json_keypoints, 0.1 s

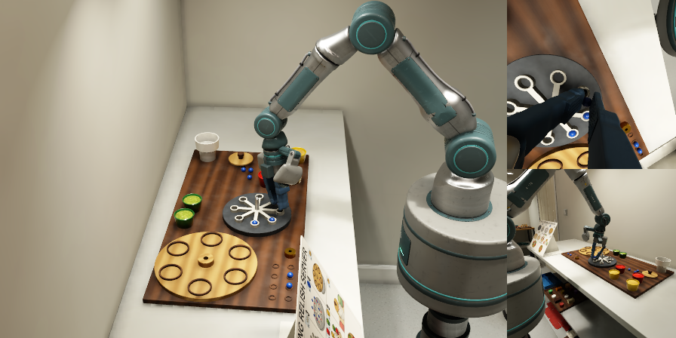R 514 -16 932, -15 15 -98, -68 70 21, 13. Base. Camera 414 1546 2026, 10 -84 -53, -99 -11 0
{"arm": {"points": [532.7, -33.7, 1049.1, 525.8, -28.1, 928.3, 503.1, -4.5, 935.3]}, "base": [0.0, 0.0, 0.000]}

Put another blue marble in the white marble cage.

{"arm": {"points": [533.6, -38.3, 1035.6, 525.6, -31.5, 915.2, 506.4, -11.0, 921.0]}, "base": [0.1, -0.3, 0.000]}
